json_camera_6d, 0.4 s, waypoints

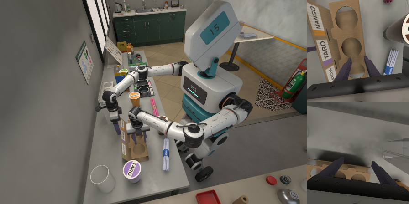R -237 162 961, 3 74 67, -21 -65 73, 111. L -83 250 901, 4 74 67, 98 -16 12, 50. Base. Camera 862, -5 -74 -68
{"right": {"position": [-0.237, 0.162, 0.961], "rotation": [-0.977, 0.165, -0.132, -0.208, -0.651, 0.729], "gripper": 0.111}, "left": {"position": [-0.083, 0.250, 0.901], "rotation": [-0.201, -0.655, 0.728, 0.979, -0.162, 0.124], "gripper": 0.050}, "base": [0.000, 0.000, 0.000]}

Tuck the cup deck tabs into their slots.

{"right": {"position": [-0.232, 0.163, 0.963], "rotation": [-0.976, 0.172, -0.131, -0.213, -0.652, 0.728], "gripper": 0.111}, "left": {"position": [-0.084, 0.256, 0.906], "rotation": [-0.209, -0.655, 0.726, 0.978, -0.154, 0.143], "gripper": 0.050}, "base": [0.000, 0.000, 0.000]}
